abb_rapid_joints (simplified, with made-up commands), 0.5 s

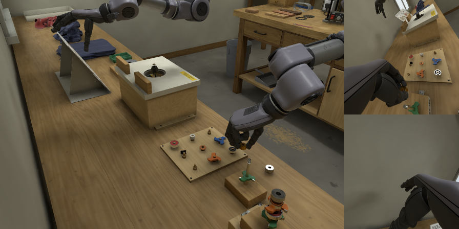R joints 19 -10 93 138 46 -136, 680 -173 1189, 58 -12 -80, 67 -50 56, 96, tips 15 -12 123, 26 105 124, 5 106 125, -16 106 122, -40 102 103. L joints -9 38 97 68 -63 -57, 387 393 996, 0 0 -100, -61 79 0, 11, tips 15 -33 124, 21 -59 126, 5 -59 125, -12 -43 55, -28 -40 51. Torso joints 716. Base. Camera 835 821 1463, -40 -75 -53, -87 49 -3
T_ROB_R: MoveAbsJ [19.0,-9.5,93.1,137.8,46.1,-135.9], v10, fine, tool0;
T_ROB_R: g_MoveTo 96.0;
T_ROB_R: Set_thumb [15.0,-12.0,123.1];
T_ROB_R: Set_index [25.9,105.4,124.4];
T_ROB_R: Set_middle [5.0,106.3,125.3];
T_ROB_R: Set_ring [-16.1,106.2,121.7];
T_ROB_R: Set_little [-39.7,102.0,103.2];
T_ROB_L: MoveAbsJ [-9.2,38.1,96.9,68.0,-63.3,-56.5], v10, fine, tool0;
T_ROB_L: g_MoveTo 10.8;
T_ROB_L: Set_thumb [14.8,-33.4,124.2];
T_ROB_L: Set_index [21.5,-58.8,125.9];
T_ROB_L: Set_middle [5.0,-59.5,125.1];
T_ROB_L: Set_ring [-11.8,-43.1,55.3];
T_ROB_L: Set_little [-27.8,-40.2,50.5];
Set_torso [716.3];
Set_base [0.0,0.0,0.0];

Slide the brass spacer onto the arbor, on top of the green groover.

T_ROB_R: MoveAbsJ [19.0,-9.6,93.0,137.7,46.1,-135.8], v10, fine, tool0;
T_ROB_L: MoveAbsJ [-9.2,40.7,92.3,70.2,-58.0,-54.1], v80, fine, tool0;
T_ROB_L: g_MoveTo 0.0;
T_ROB_L: Set_thumb [16.8,-46.3,120.3];
T_ROB_L: Set_index [20.5,-51.3,123.2];
T_ROB_L: Set_middle [5.0,-53.8,122.9];
T_ROB_L: Set_ring [-11.7,-43.2,55.2];
T_ROB_L: Set_little [-27.6,-40.3,50.4];
Set_base [0.0,0.2,0.0];
